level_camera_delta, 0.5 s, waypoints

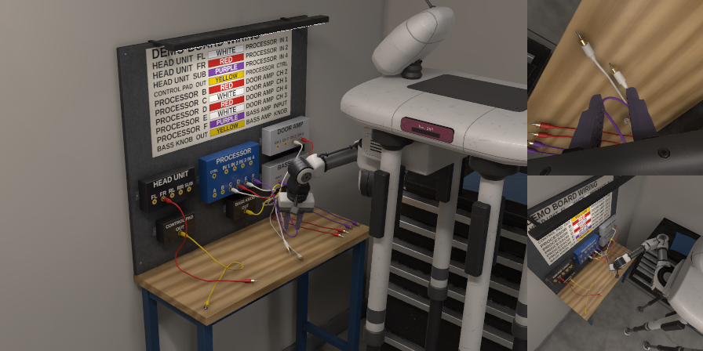R 95 1001 2043, -9 96 27, -99 -7 -11, 26. Camera 1117, 0 38 93, 100 0 0

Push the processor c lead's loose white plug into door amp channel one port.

R484585531523477490500
